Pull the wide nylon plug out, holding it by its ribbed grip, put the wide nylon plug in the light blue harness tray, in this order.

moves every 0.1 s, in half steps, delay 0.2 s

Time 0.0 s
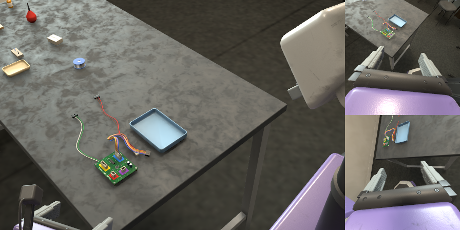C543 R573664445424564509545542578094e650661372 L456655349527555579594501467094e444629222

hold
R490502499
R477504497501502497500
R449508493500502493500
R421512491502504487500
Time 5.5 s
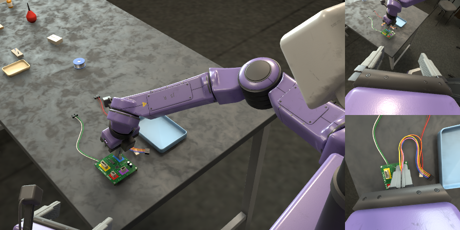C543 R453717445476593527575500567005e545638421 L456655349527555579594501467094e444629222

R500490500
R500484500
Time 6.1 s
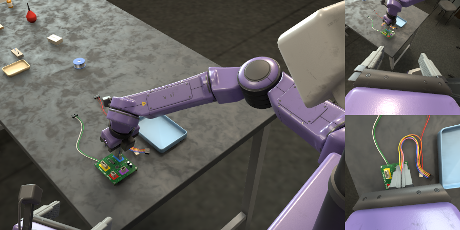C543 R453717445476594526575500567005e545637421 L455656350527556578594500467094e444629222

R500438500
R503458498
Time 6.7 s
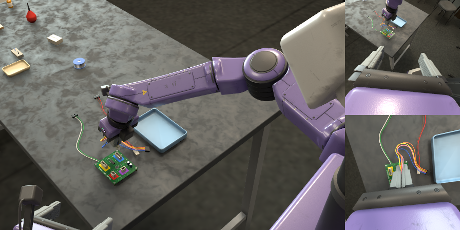C543 R453707445476593527575500567005e546632421 L455656350527556579594500467094e444629222

hold
hold
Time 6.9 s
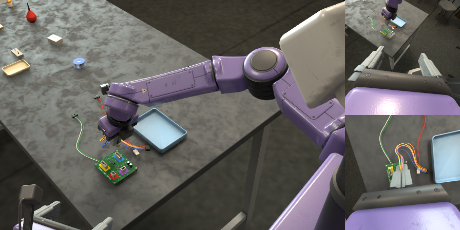C543 R453706445476593527575500567005e546632421 L456656349527556579594500467094e444629222

hold
hold
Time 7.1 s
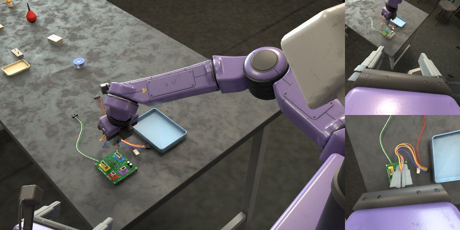C543 R453706445476593527575500567005e546632421 L456655349527555579594501467094e444629222

hold
hold
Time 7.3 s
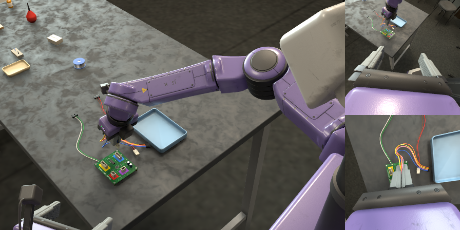C543 R453706445476593527575500567005e546632421 L456656349527556579594501467094e444629222

hold
hold
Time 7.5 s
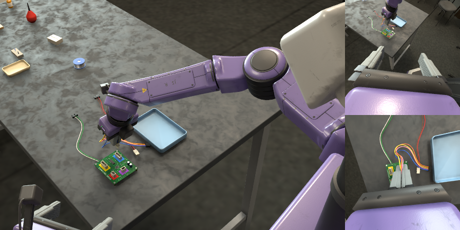C543 R453706445476593527575500567005e546632421 L456655349527555579594501467094e444629222

hold
R500500500
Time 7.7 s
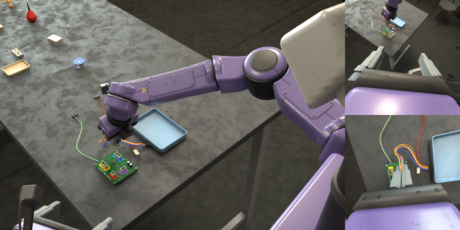C543 R453706445476593527575500567005e546632421 L456655349527555579594501467094e444629222

hold
hold
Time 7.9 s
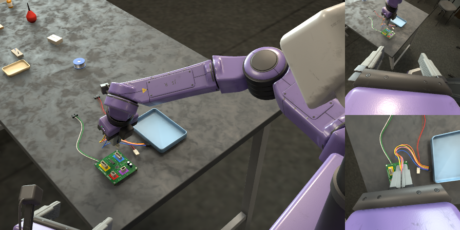C543 R453706445476593527575500567005e546632421 L456655349527556579594501467094e444629222

hold
hold
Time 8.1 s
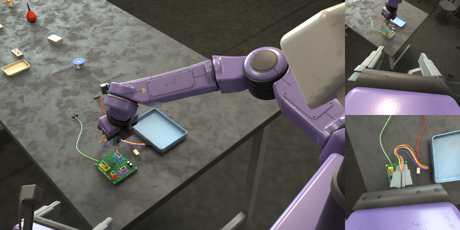C543 R453706445476593527575500567005e546632421 L456655349527556579594501467094e444629222

hold
hold
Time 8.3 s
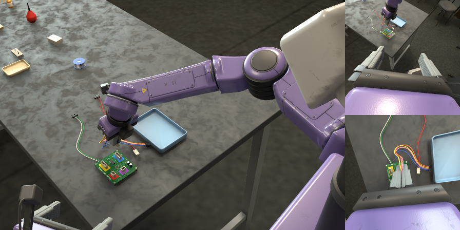C543 R453706445476593527575500567005e546632421 L456655349527556579594501467094e444629222

hold
hold
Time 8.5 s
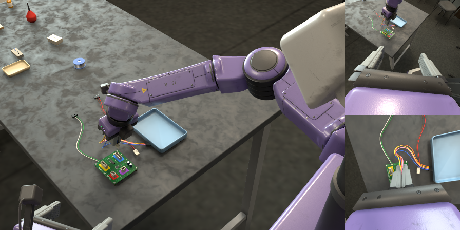C543 R453706445476593527575500567005e546632421 L456655349527555579594501467094e444629222

hold
hold
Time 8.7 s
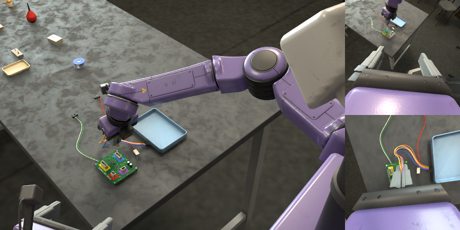C543 R453706445476593527575500567005e546632421 L456655349527555579594501467094e444629222

R501498502
R505490504
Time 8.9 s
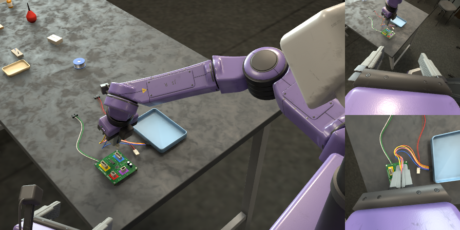C543 R453706445476593527575500567005e546632421 L456655349527555579594501467094e444629222

R511478507
R526460517500502500500
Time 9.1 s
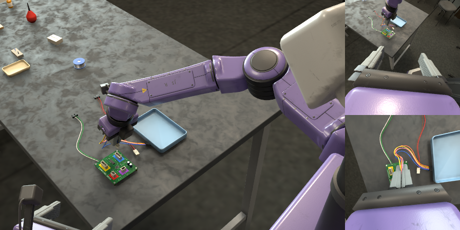C543 R453706445476593527575500567005e546632421 L456655349527555579594501467094e444629222

R542446529500504500500
R567444547500510500500
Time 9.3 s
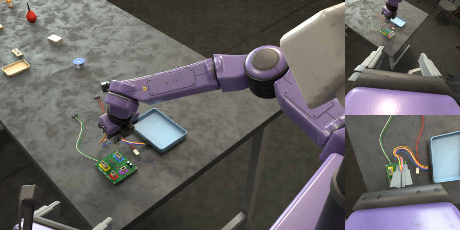C543 R454704445476593527575500567005e547631422 L456656349527555579594501467094e444629222

R587452562499514498500
R603470574499518498500
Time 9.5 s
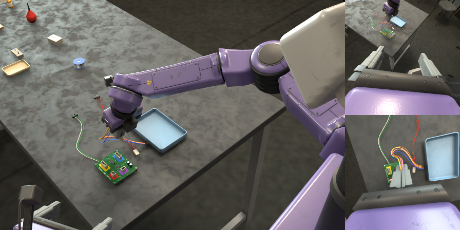C543 R458699448476593528576500565005e552627424 L456656349527555579594500467094e444629222

R612488581499522498500
R612512581499522498500
